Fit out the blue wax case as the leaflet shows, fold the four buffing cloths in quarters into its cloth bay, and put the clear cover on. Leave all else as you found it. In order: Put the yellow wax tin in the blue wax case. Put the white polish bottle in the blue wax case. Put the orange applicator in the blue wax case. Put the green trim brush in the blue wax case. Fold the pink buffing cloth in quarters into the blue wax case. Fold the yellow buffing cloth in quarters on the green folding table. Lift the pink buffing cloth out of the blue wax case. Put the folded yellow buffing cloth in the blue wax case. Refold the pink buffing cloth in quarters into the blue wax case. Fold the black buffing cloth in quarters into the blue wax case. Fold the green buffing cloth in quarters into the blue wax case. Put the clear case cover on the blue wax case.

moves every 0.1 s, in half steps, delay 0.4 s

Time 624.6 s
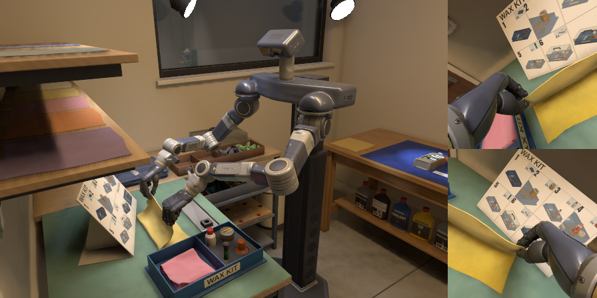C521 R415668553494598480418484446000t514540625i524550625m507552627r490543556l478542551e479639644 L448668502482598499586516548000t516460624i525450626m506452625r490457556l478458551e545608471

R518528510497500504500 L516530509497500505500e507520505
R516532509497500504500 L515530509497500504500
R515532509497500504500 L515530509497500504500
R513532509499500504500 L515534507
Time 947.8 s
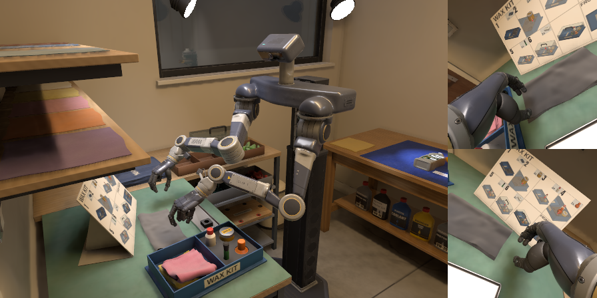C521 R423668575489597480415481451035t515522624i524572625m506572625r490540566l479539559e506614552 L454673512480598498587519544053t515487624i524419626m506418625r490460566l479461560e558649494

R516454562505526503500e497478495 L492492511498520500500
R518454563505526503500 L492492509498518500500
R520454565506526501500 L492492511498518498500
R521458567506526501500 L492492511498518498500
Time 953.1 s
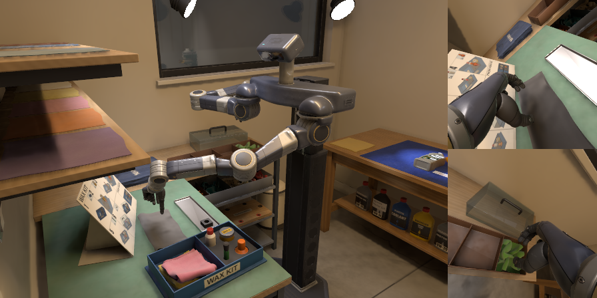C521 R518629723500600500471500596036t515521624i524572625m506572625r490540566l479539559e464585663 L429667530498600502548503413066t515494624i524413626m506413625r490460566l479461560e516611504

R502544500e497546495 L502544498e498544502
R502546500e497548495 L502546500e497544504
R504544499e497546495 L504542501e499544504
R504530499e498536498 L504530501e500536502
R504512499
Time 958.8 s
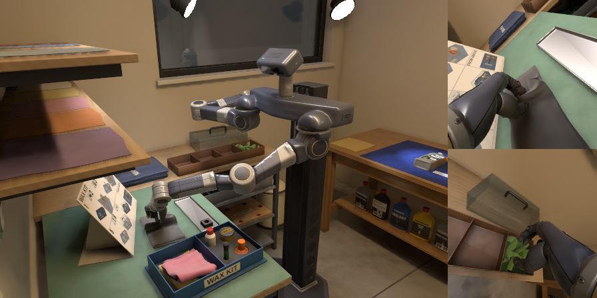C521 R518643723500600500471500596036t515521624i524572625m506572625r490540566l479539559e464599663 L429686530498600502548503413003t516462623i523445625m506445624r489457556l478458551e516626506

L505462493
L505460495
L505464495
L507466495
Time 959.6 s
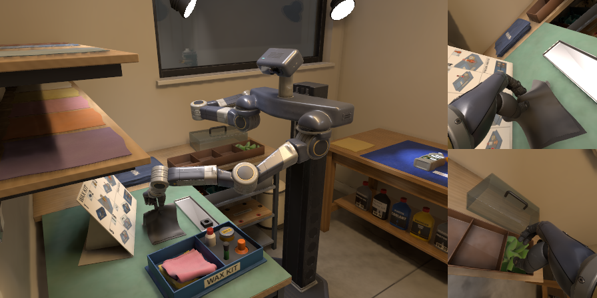C521 R518643723500600500471500596036t515521624i524572625m506572625r490540566l479539559e464599663 L430670528498600502548503413002t517462623i524445625m507445625r489457556l478458551e517622500

L505462493
L507464493
L505462493
L505462495
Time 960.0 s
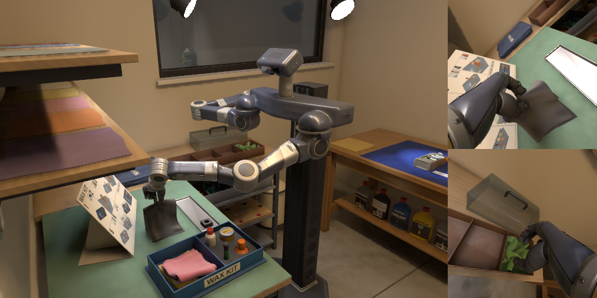C521 R518643723500600500471500596036t515521624i524572625m506572625r490540566l479539559e464599663 L430662527498600502548503413002t517462623i524445625m507445625r489457556l478458551e517618498

L505462495
L505462495
L507472495
L505480495
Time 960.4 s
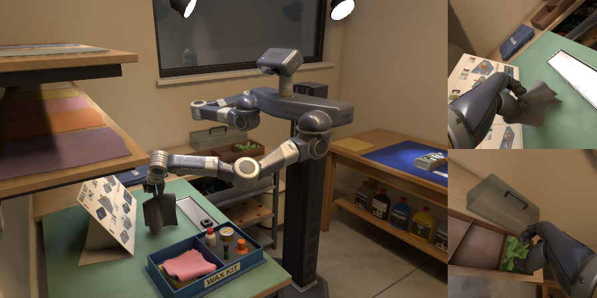C521 R518643723500600500471500596036t515521624i524572625m506572625r490540566l479539559e464599663 L431654526498600502548503413002t517462623i524445625m507445625r489457556l478458551e517615496

hold
hold
hold
L504498501
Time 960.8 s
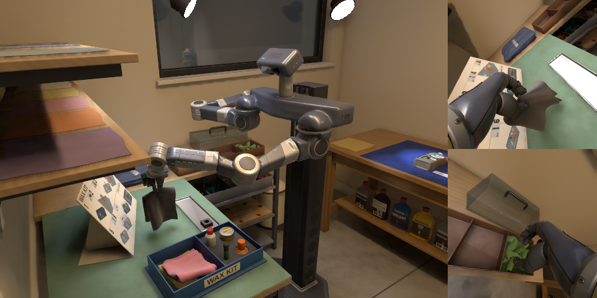C521 R518643723500600500471500596036t515521624i524572625m506572625r490540566l479539559e464599663 L431648525498600502548503413002t517462623i524445625m507445625r489457556l478458551e517612496

hold
hold
hold
hold
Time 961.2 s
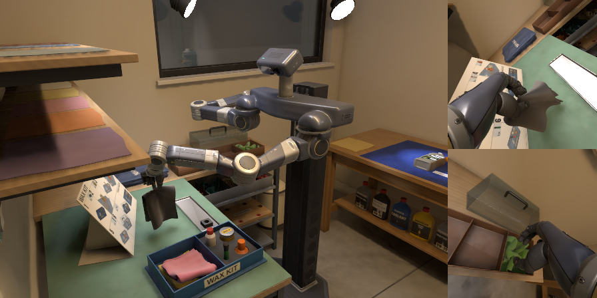C521 R518643723500600500471500596036t515521624i524572625m506572625r490540566l479539559e464599663 L431647525498600502548503413002t517462623i524445625m507445625r489457556l478458551e517612496

hold
hold
hold
L506502491
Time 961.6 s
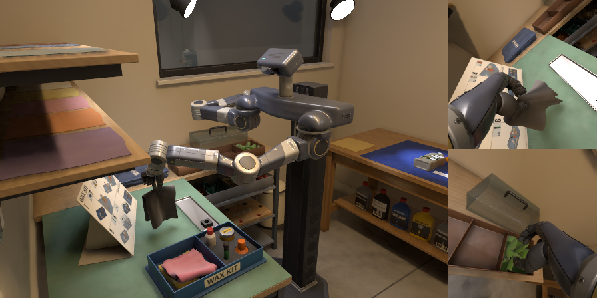C521 R518643723500600500471500596036t515521624i524572625m506572625r490540566l479539559e464599663 L431647525498600502548503413002t517462623i524445625m507445625r489457556l478458551e517612496

L510504480500498500500
L512506470502496500500
L513508464502494500500
L514508460500494500500
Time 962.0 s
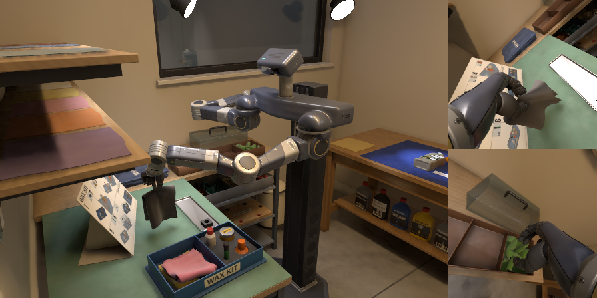C521 R518643723500600500471500596036t515521624i524572625m506572625r490540566l479539559e464599663 L431647524498600502548503413002t517462623i524445625m507445625r489457556l478458551e517612496

L514508460500494500500
L514510462502494500500e519504477
L514510462
L514508460500496500500i497512495m498512494
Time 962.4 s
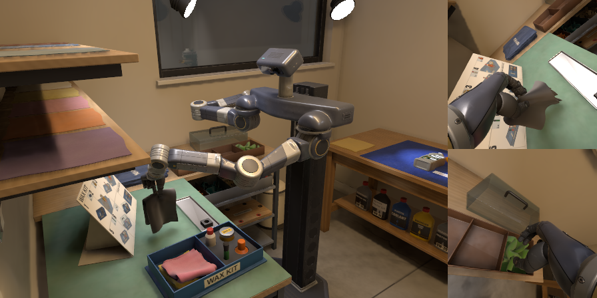C521 R518643723500600500471500596036t515521624i524572625m506572625r490540566l479539559e464599663 L434649517498600503552503415002t516462623i524445625m507445625r489457556l478458551e520614491

L516508460502494500500
L516508460502494500500
L516510462500494500500
L518508463502496502500
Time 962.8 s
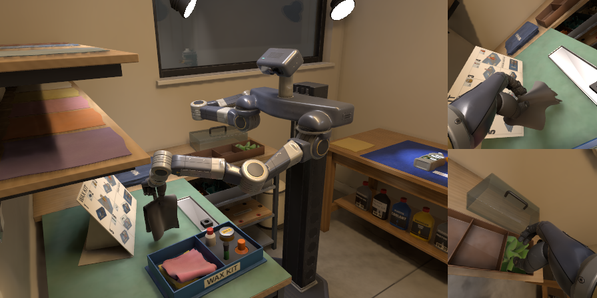C521 R518643723500600500471500596036t515521624i524572625m506572625r490540566l479539559e464599663 L436651509498600503554504416002t516462623i524445625m507445625r489457556l478458551e524616487

L521508463504498503500
L523506464504500503500
L525506464504500503500
L527506467505500503500
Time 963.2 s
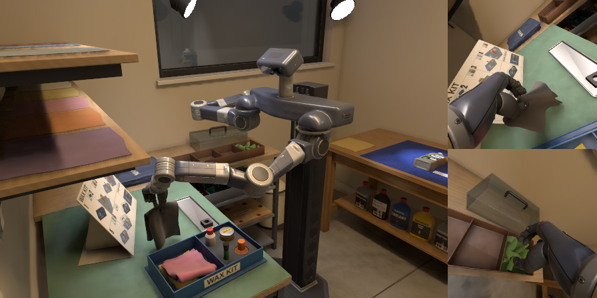C521 R518643723500600500471500596036t515521624i524572625m506572625r490540566l479539559e464599663 L438653501497600504558505419002t516462623i523445625m505445625r489457556l478458551e528618483

L527506465505500503500
L527508465505500503500
L527508467505500503500i498513495
L525508466504500503500e521504486
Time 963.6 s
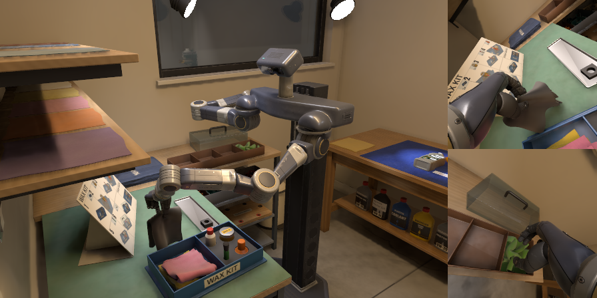C521 R518643723500600500471500596036t515521624i524572625m506572625r490540566l479539559e464599663 L443655493495600507558508419002t516462623i523445625m505445625r489457556l478458551e533621479

L525508466504500503500e521502486
L527510467504500503500
L527512467504500503500
L527512467504500503500
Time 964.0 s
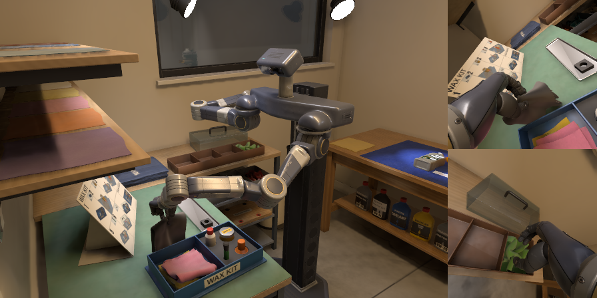C521 R518643723500600500471500596036t515521624i524572625m506572625r490540566l479539559e464599663 L449657485492599511558513420002t516462623i524445625m505445625r489457556l478458551e537624475

L527514467504500503500
L527514469
L525514468502500500500
L525514466502500500500
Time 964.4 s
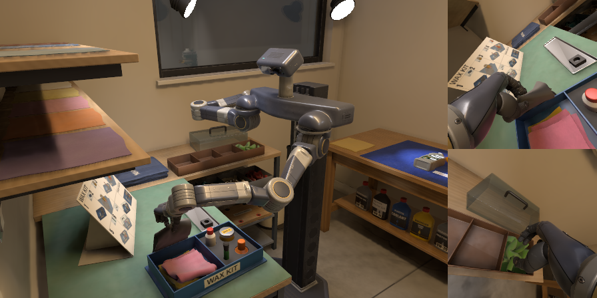C521 R518643723500600500471500596036t515521624i524572625m506572625r490540566l479539559e464599663 L453659479490599513558516420002t516462623i524445625m505445625r489457556l478458551e542626473

L527512467502500502500
L527512469
L527512469
L527512469
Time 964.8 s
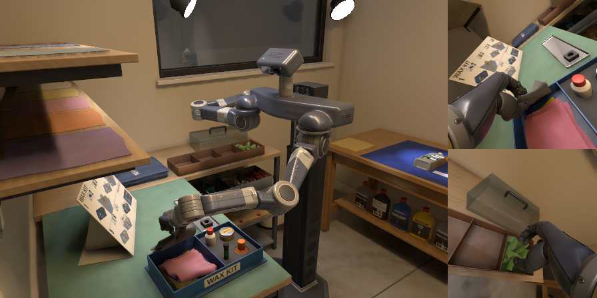C521 R518643723500600500471500596036t515521624i524572625m506572625r490540566l479539559e464599663 L459663471489598516558519420002t516462623i524445625m505445625r489457556l478458551e545627472

L525512468
L525514468
L525514468
L524518470498500498500
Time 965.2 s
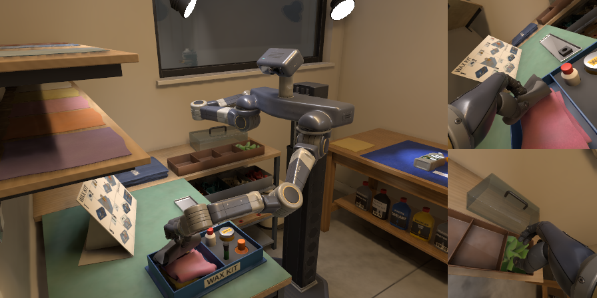C521 R518643723500600500471500596036t515521624i524572625m506572625r490540566l479539559e464599663 L463666465489598516557520421002t516462623i524445625m505445625r489457556l478458551e548628470

L522520474496500497500
L516516481
L513512488496500499500
L507506495
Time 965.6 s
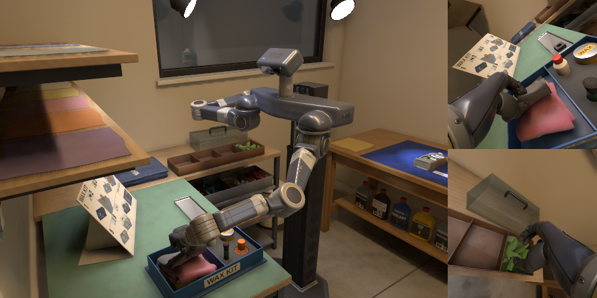C521 R518643723500600500471500596036t515521624i524572625m506572625r490540566l479539559e464599663 L468669458489598516557519421002t516462623i524445625m505445625r489457556l478458551e548627470

hold
hold
hold
hold
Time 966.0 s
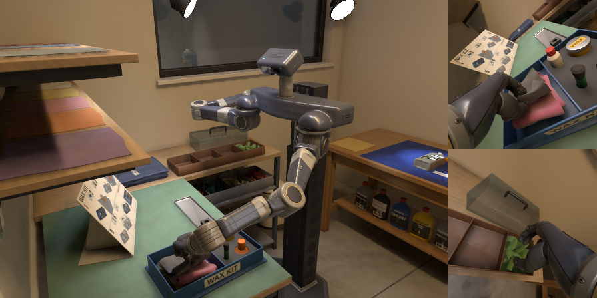C521 R518643723500600500471500596036t515521624i524572625m506572625r490540566l479539559e464599663 L471673454490599513558517420002t516462623i524445625m505445625r489457556l478458551e549627469

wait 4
L502500500
hold
hold
L502498500
L502500500
L504504501
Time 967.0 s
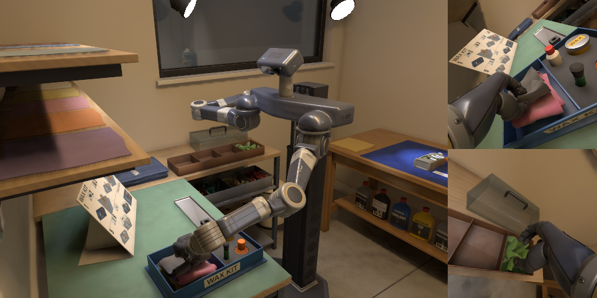C521 R518643723500600500471500596036t515521624i524572625m506572625r490540566l479539559e464599663 L471673454490599513558517420002t516462623i524445625m505445625r489457556l478458551e549627469

L504508499500502498500
L505510497
L504510499498504500500
L504512499
L504512499498504500500
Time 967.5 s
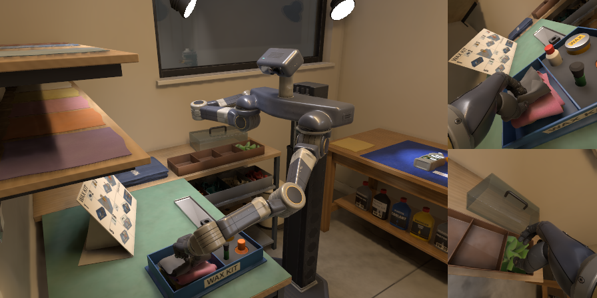C521 R518643723500600500471500596036t515521624i524572625m506572625r490540566l479539559e464599663 L471674454491599514557516420002t516462623i524445625m505445625r489457556l478458551e548627470

L504508499
L504504499
hold
hold
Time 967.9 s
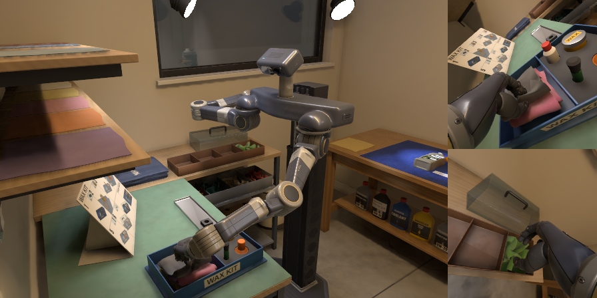C521 R518643723500600500471500596036t515521624i524572625m506572625r490540566l479539559e464599663 L471677453491599513555515418002t516462623i524445625m505445625r489457556l478458551e546626471

hold
Lt502480492i497511496m500510495
Lt500491497i499502498m501501498r501502502l501500501
Lt499506500i500491500m501491500r501502507l501501504
Lt499512501i500487500m501487501r500501506l501502505
Lt499514501i500488500m500487501r500501504
Li500493500m500493500r500500502
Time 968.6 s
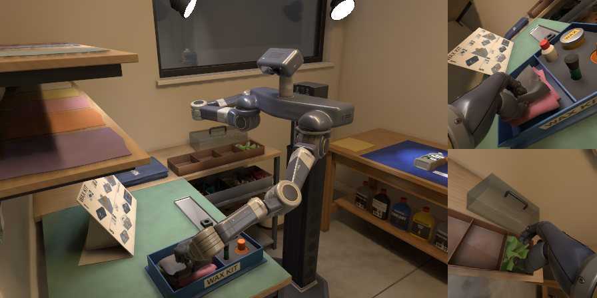C521 R518643723500600500471500596036t515521624i524572625m506572625r490540566l479539559e464599663 L472677453492599512555515418002t516462623i524445625m506445625r490457556l478458551e545626471

Lt500503500i500498500m500498500r500500502l500500502
Lr500500502
Lr500500502l500500502
Lm500501500r500500502
